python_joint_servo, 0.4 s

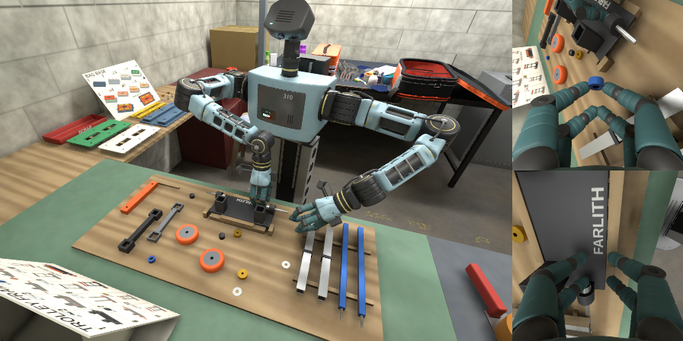R joints 98 5 -108 103 87 -67 -94, 370 79 57, 11 9 -99, -97 -21 -13, 24, tips 19 -20 131, 19 20 132, -19 20 131, -19 -20 131. L joints 109 91 -127 120 -59 39 149, 435 243 95, 34 -67 -66, -67 33 -67, 14, tips 18 13 130, 19 -17 131, -19 -6 130, -19 6 130. Torso joints 669. Base. Camera 940 383 652, -70 -41 -58, -52 86 3
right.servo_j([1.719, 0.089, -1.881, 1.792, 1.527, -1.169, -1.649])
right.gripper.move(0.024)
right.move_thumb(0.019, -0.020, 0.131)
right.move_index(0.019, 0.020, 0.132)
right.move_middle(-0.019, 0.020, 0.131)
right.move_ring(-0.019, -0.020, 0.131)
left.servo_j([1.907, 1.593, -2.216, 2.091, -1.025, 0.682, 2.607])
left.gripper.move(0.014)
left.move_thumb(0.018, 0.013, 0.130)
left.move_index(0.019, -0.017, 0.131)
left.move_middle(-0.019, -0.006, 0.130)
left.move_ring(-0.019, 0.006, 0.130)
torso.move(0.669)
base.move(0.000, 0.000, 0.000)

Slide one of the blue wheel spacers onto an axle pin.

right.servo_j([1.716, 0.087, -1.884, 1.789, 1.523, -1.166, -1.650])
right.move_index(0.019, 0.021, 0.132)
left.servo_j([1.765, 1.706, -2.123, 2.194, -1.026, 0.675, 2.955])
left.gripper.move(0.000)
left.move_thumb(0.018, 0.005, 0.128)
left.move_index(0.019, -0.005, 0.126)
left.move_middle(-0.019, 0.005, 0.125)
left.move_ring(-0.019, -0.005, 0.125)
torso.move(0.671)
